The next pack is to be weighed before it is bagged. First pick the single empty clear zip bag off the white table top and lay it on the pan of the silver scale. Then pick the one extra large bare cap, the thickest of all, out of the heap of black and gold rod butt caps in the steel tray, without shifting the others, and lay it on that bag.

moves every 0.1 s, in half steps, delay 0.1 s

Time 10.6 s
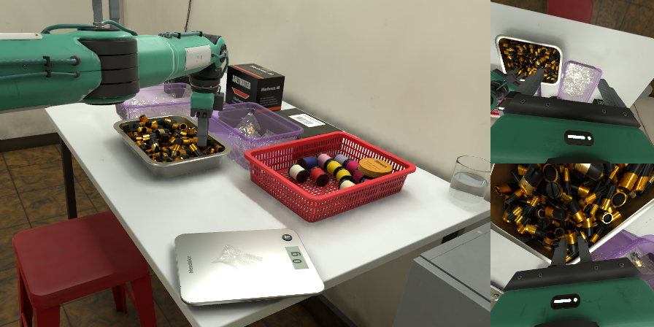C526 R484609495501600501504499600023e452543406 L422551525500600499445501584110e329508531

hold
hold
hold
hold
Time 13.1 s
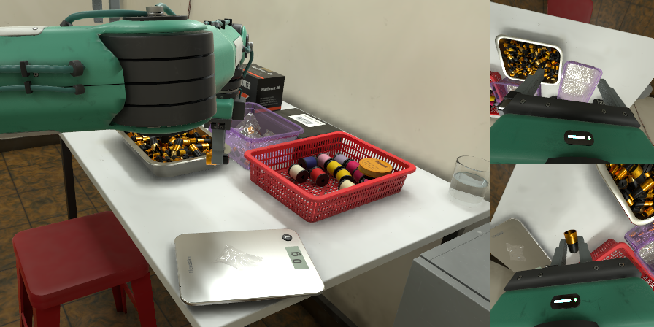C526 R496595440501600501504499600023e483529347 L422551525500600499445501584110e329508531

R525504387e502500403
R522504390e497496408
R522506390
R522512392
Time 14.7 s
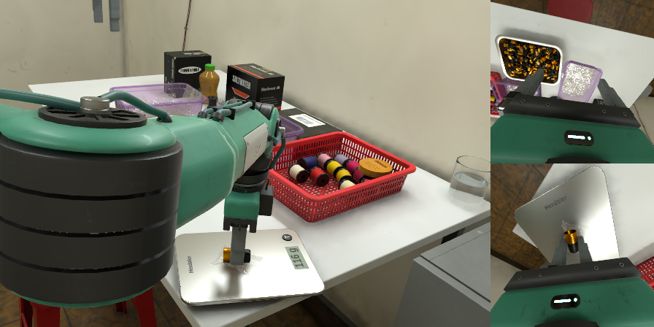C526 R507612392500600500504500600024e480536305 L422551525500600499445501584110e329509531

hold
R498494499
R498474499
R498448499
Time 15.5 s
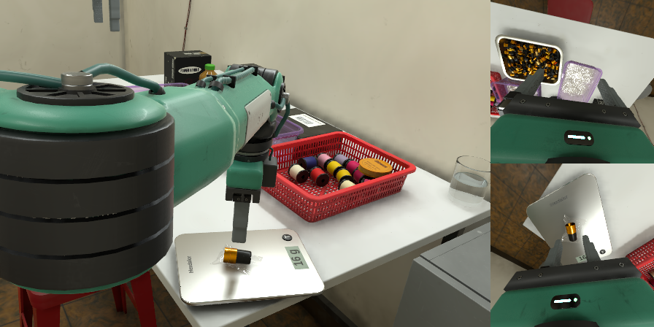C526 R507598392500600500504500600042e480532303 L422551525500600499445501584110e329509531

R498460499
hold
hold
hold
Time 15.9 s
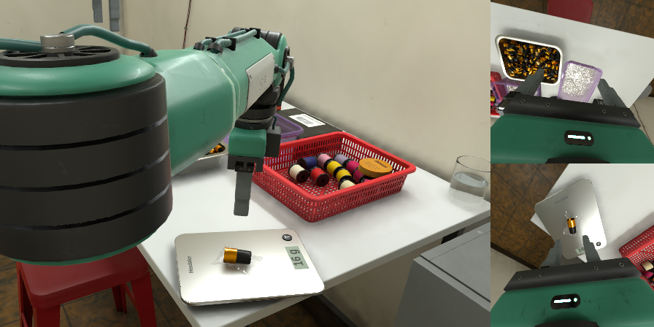C526 R507589392500600500504500600042e479528303 L422551525500600499445501584110e329508531

hold
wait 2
R498498501
hold
R498498501
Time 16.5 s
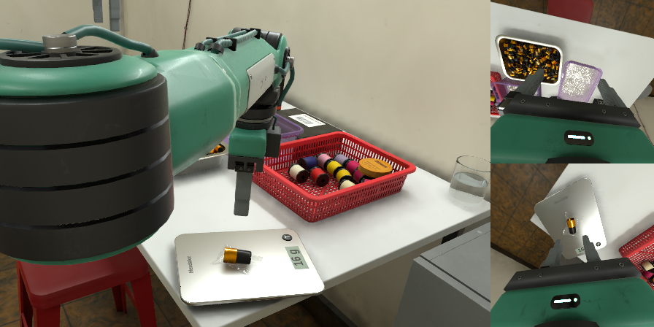C526 R507589392500600500504500600042e479528303 L422551525500600499445501584110e329508531

hold
hold
hold
hold
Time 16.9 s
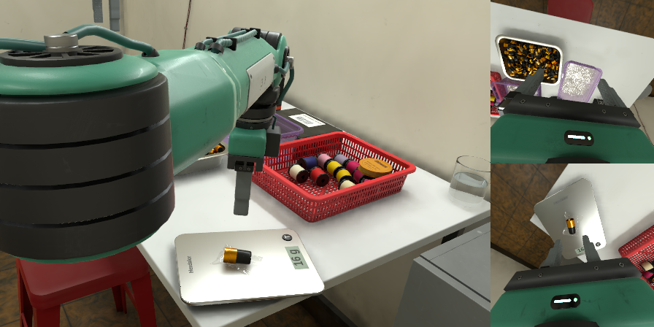C526 R507589393500600500504500600042e480528303 L422551525500600499445501584110e329508531

hold
hold
hold
hold
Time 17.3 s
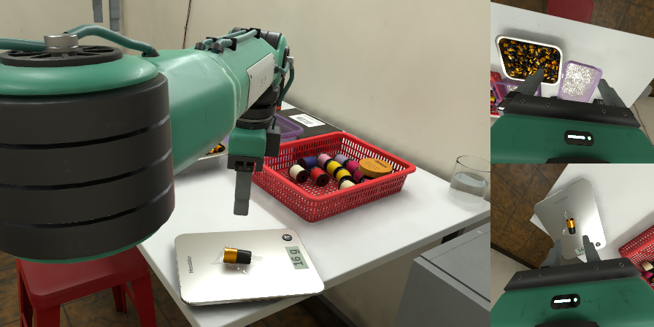C526 R507589393500600500504500600042e480528303 L422551525500600499445501584110e329508531

done
